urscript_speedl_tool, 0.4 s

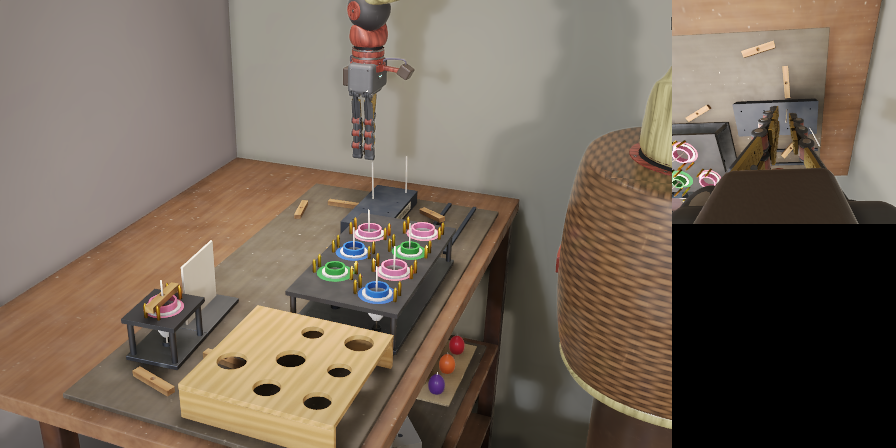R 61 537 1557, -1 100 -1, 39 1 92, 16. Base. Camera 687, 0 41 91, 100 0 0

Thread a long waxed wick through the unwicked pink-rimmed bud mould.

speedl(in_tool([-0.020, 0.007, 0.060, 0.00, 0.00, 0.00]), a=5)
rq_move(224)
set_base([0.000, 0.000, 0.000])
